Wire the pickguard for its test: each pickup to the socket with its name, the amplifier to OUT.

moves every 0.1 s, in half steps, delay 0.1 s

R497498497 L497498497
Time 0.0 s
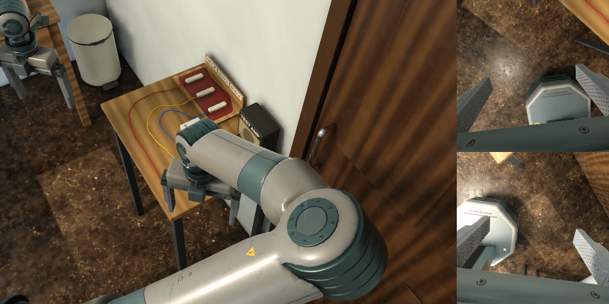C554 R495718363500600500598500479128e533611298 L388720448500600500598500479128e313646408

B502496496
B509487485
B517474470
B524463457
B529454447
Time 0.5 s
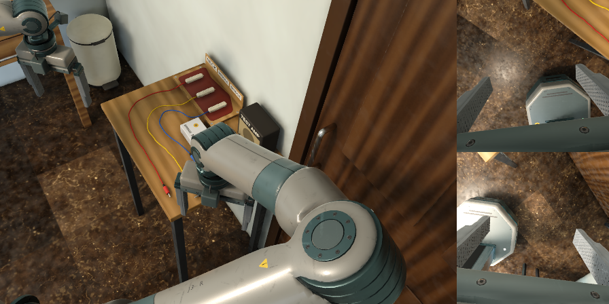C554 R506717359501600500596499473128e539610294 L404720450501600500596499473128e324646414

B532449442
B532449442
R494494495 B528454447
B523463456
B517474468
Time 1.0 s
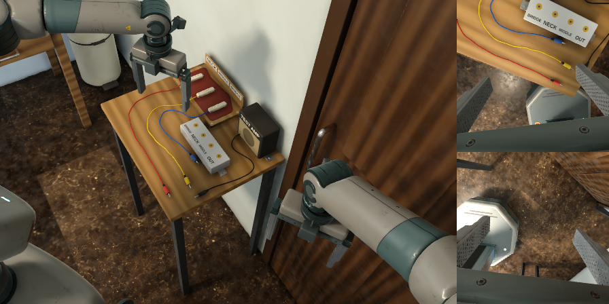C554 R552719341499600500589501454128e569611270 L471720450499600500589501454128e382646431

B509486483
hold
hold
hold
hold
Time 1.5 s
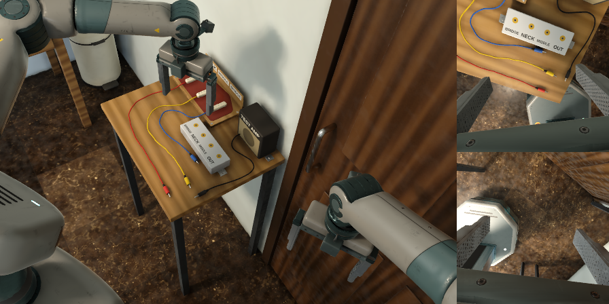C554 R558718336500600500587500450128e576610263 L482720449500600500587500450128e398646434

hold
hold
hold
hold
hold
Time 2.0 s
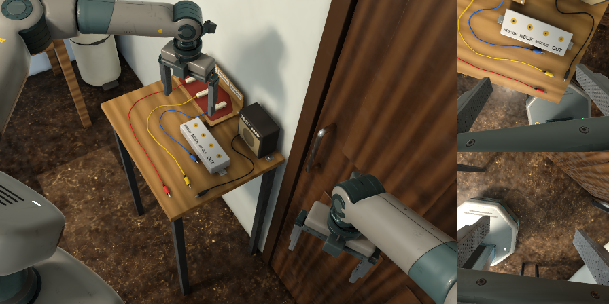C554 R560718336500600500587500450128e576611262 L484720449500600500587500450128e399646434

hold
hold
L499500499500498500460
L494508503500486500460
L490520505500472500460
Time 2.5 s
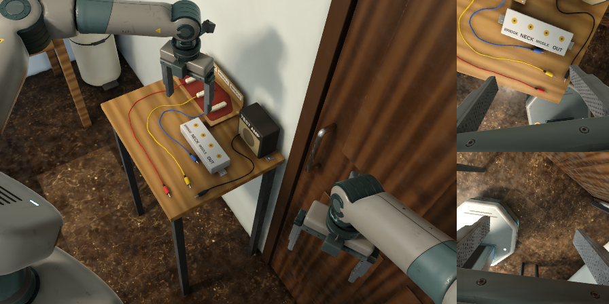C554 R559718336500600500587500450128e576611263 L483720449500600500588500452088e399646434

L486536509500458500460
L483554512500446500460
L481572515500438500472
L479588516501432499500
L479598516501428499500
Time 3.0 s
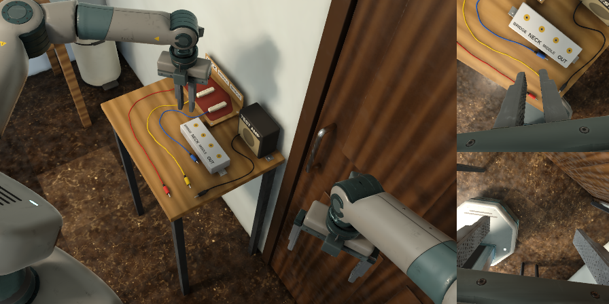C554 R559718336500600500587500450128e576611262 L481730451499600500598501481020e398650435

L478602518501428499500e496546507
L479598516500430500500
L481590515500434500500
L485576510500440500500
L486564509501448499500
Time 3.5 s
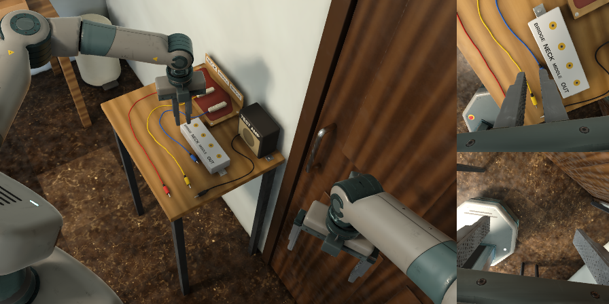C554 R559718336500600500587500450128e576611262 L477749454499600500596501528020e397659436

L490550507501456499500
L492538506501466499500
L493524504500478500500
L494512500500488500500
hold
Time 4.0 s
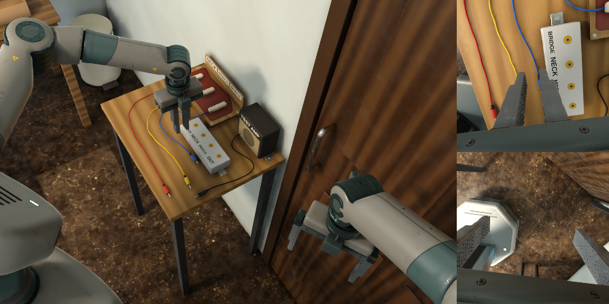C554 R559718336500600500587500450128e576611262 L476758456500600500585500553020e397664437

hold
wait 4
L496496499
hold
hold
hold
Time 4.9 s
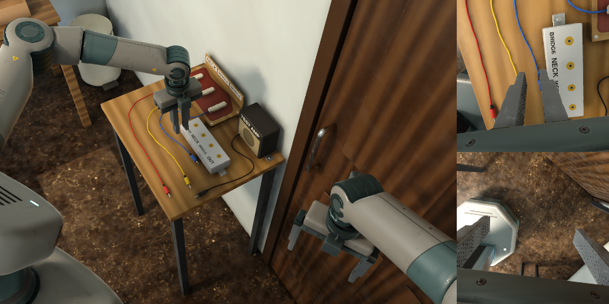C554 R559718336500600500587500450128e576611262 L475758456500600500585500553020e396664437

hold
L496522502
L496548504
L495578506
L495594506
L493598504
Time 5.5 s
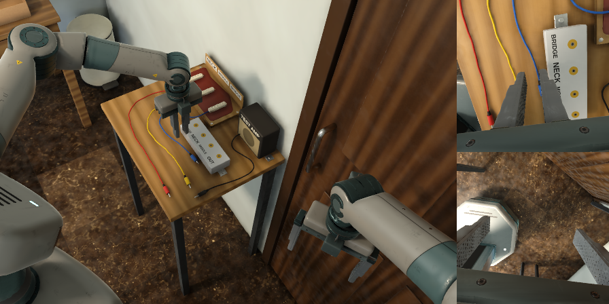C554 R559718336500600500587500450128e576611262 L475768457500600500585501553020e398670437

L494590503
L496570502
L497552500
L499532499
L499518499501500499480
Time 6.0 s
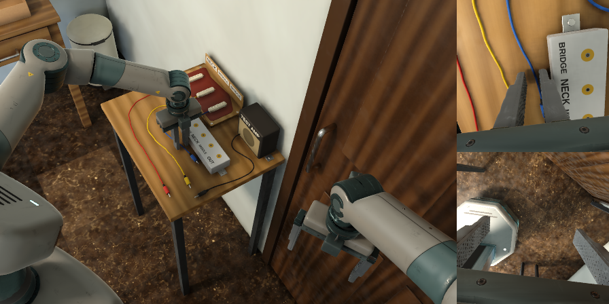C554 R559718336500600500587500450128e576611262 L475782457500600500585500553020e399678436

hold
hold
hold
L496502499
L483502503e499496501
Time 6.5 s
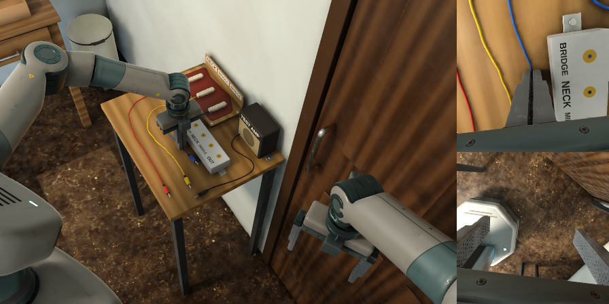C554 R559718336500600500587500450128e576611262 L475783457500600500585500553002e400680436

L471500508e486498503
L464500515e480494504
L465500520e479502502
L474500517
L482500511500500500517
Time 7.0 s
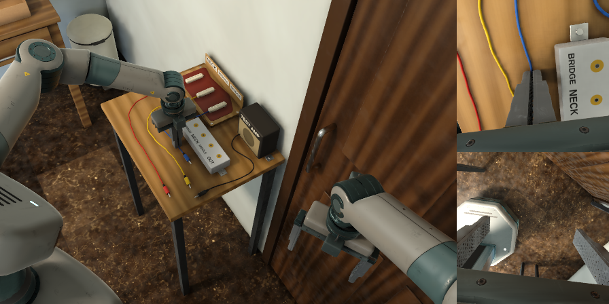C554 R559718336500600500587500450128e576611262 L470783460500600500585500553002e396679437

hold
hold
hold
L499494499
L500480497494500497500
L503466494486500492500
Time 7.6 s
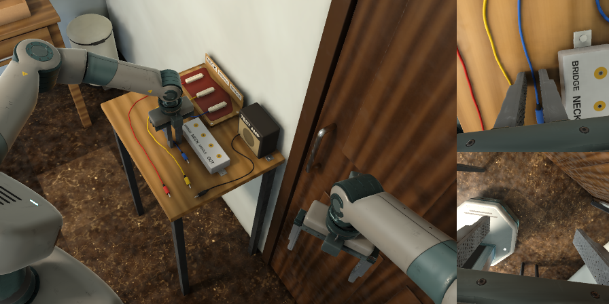C554 R559718336500600500587500450128e576611263 L469783460500600500585500553019e395679437

L504454490474500484500
L508452483462500476500
L513456471452500469500
L520464464446500467512
L525472455446500467500
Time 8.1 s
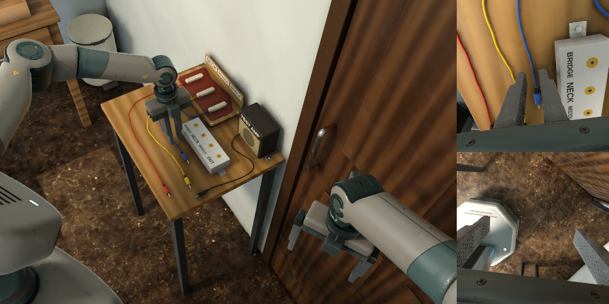C554 R559718336500600500587500450128e576611262 L471775457513597479585500553019e388682437

L529482451451500468500
L529490451458500472500
L525496455464500477500
L517498467475500485500
hold
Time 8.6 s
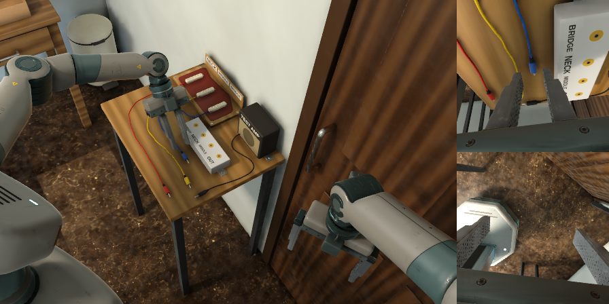C554 R559718336500600500587500450128e576611262 L477772449531582451585500553031e388693435

hold
L500496497
hold
hold
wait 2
L501516496500502500488
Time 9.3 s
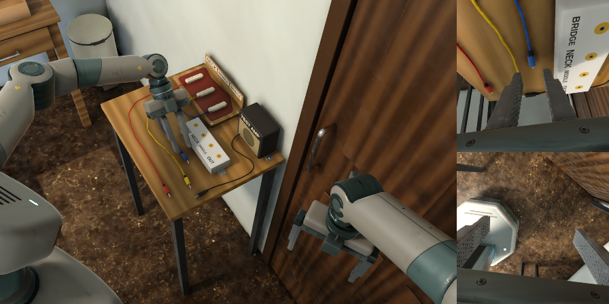C554 R559718336500600500587500450128e576611263 L477772447532579448585500553031e389694435

L503534494
L504546493
L501546496
L500534497
L499524499500500497500
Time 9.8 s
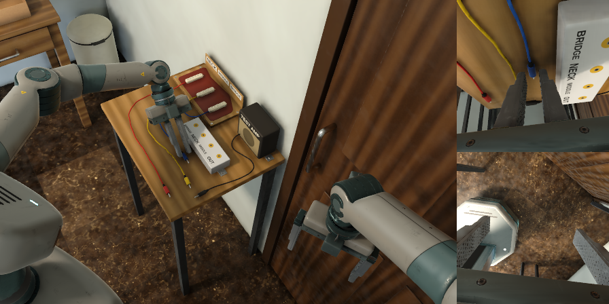C554 R559718336500600500587500450128e576611263 L478779447532579447585500552019e391697434

L499514499
hold
L499502499
L499502499501500501480
hold
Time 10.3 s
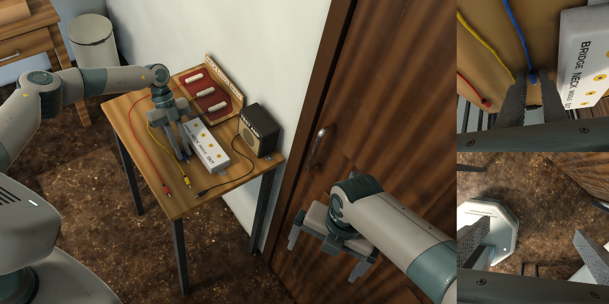C554 R559718336500600500587500450128e576611263 L478782447533578447585500552018e392699434

hold
hold
hold
hold
L499480499510500504500
L499458501520502511500
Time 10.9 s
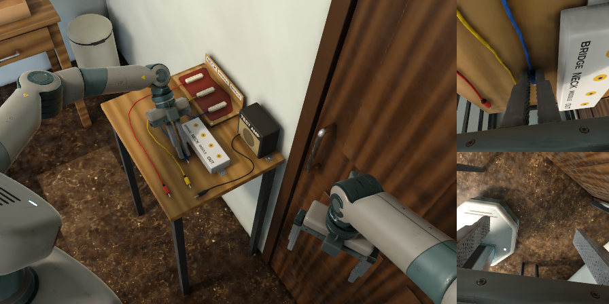C554 R559718336500600500587500450128e576611263 L478782447532579448585500552010e392699434

L502438504533510517500e499416518
L503430508542520523500e523400516
L506434514550528525500
L509438519558532526500
L511446526562534525500
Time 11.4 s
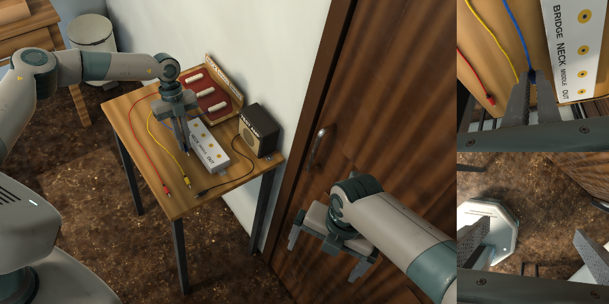C554 R559718336500600500587500450128e576610262 L479771448517593467590499543010e393685437

L511454532566536523500
L511462535566538520500
L511470538567538516500
L513480539567536513500
L512486543568536509500
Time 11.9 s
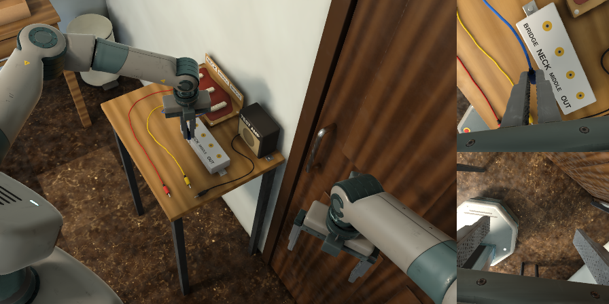C554 R559718336500600500587500450128e576610263 L482763456498599514599499516010e404665436

L513494545568536506500
L510498548569538502500
L512504546565536498500
L510506545562534495500
L509508541558526494500
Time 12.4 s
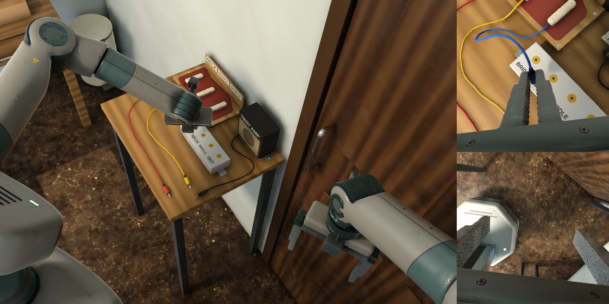C554 R559718336500600500587500450128e576610263 L484763464503585552600500494010e408661435

L508510538553520492500
L508508535545512493500
L507508531534506493500
L504504523524502495500
hold
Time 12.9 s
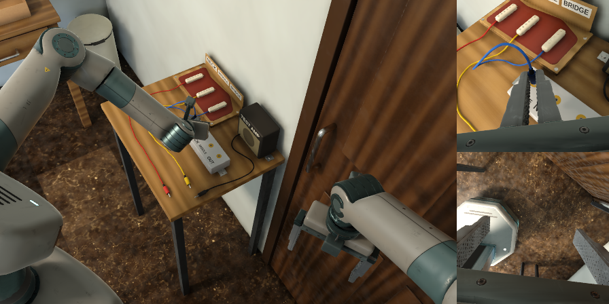C554 R559718336500600500587500450128e576611263 L486765472513564575598500483010e411668434

hold
hold
hold
L496504502
L496508502497500500500
L496514502
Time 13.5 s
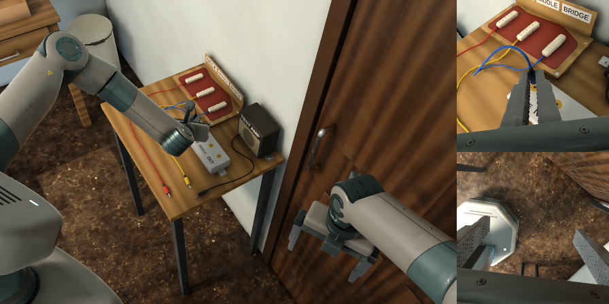C554 R559718336500600500587500450128e576611263 L486766473514561578598500483010e412670434

L496516499
L497520497
L497524497e515516495
L496526499e515516495
L496528499e515520495
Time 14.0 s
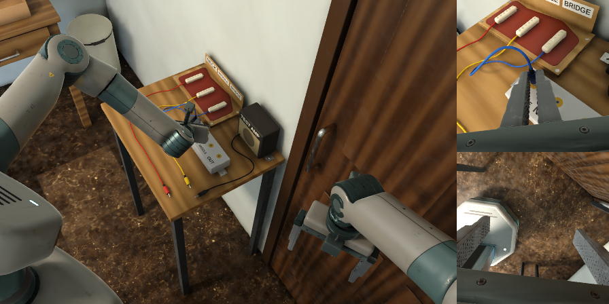C554 R559718336500600500587500450128e576610263 L486769473514562577598500483010e413672434

L496528499e508522497
L496528499e508522497
L496526499496500502500e504516498
L496518499e504512498
L496508499
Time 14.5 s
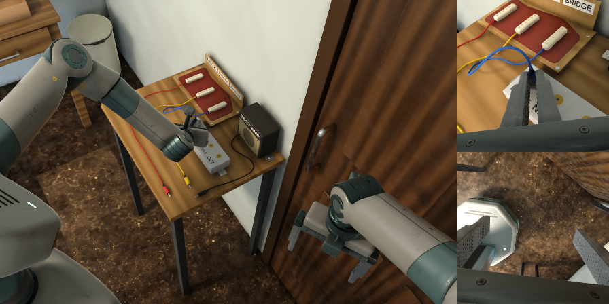C554 R559718336500600500587500450128e576610263 L486771473514560579599500483010e414674433

L496498499
L496496499
hold
hold
hold
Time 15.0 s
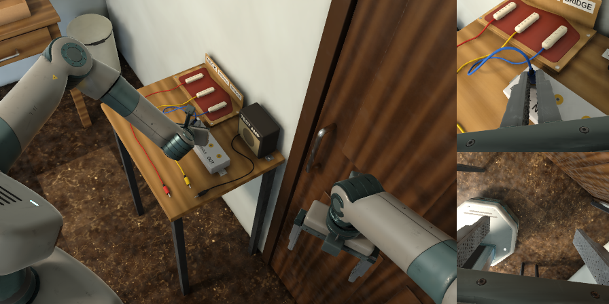C554 R559718336500600500587500450128e576611263 L486771473514562577598500483010e414673434

L496496499500500500510
hold
hold
hold
L497494492493500502500
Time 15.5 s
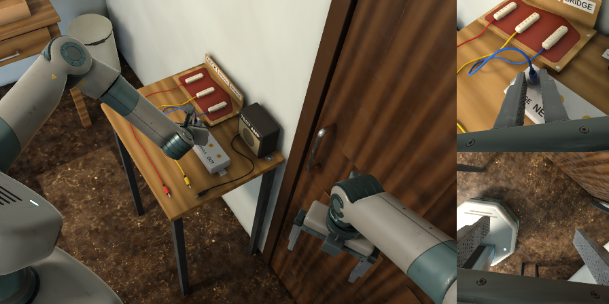C554 R559718336500600500587500450128e576610263 L486771473514562577598500483020e414673434

L493488475480500504500
L490478455466498507500
L486474435454498509500
L487470420444492508500
L488472410438484508500
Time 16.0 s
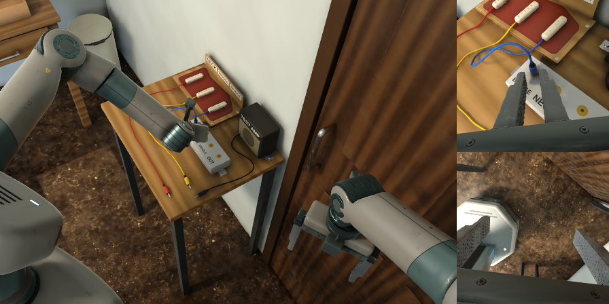C554 R559718336500600500587500450128e576610263 L484768466510575565599501484020e410665434

L489474406435476505500
L489478403434472504500
L489482403432468502500
L491486404432468500500
L491490410432468497500
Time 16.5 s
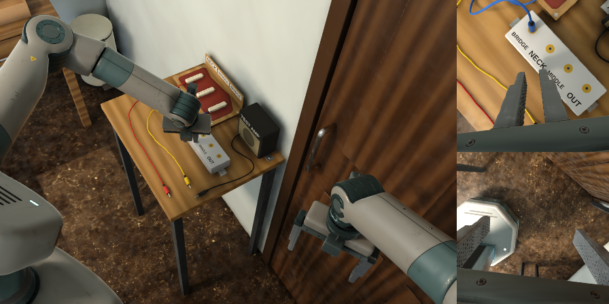C554 R559718336500600500587500450128e576610263 L483764450501595532600500498020e407660435

L491496413432468494500
L493504420435468491500
L492510427434468488500
L493516437437470485500
L494520448439470484500
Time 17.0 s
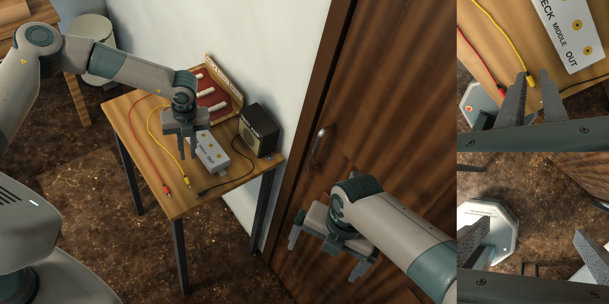C554 R559718336500600500587500450128e576610263 L482764433503599488598500520020e400668437

L496524458443472482500
L496528469448474482500
L495528479457480482500e466576496
L497528486463486484500
L498522493471490487500
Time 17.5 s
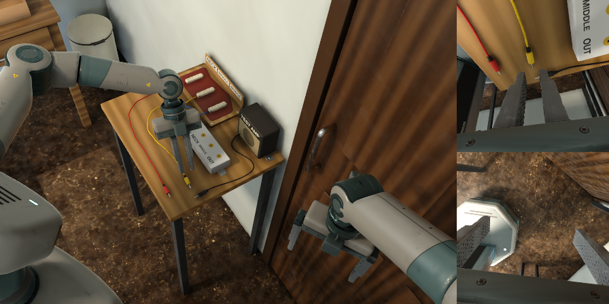C554 R559718336500600500587500450128e576611262 L481769425519587454592500538020e389684437

L498514496
hold
hold
hold
L500516497500502500500
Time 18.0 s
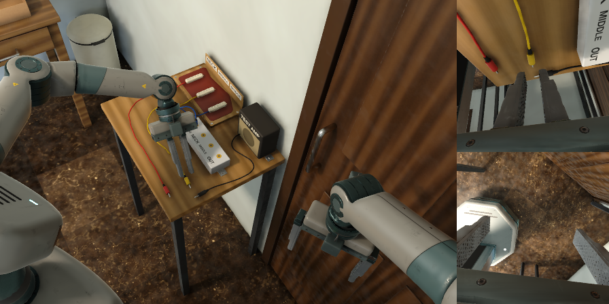C554 R559718336500600500587500450128e576611263 L481772424526579444591500542020e387690436

L500534497
L500546497
L500546497501502499500
L500538497
L499526499
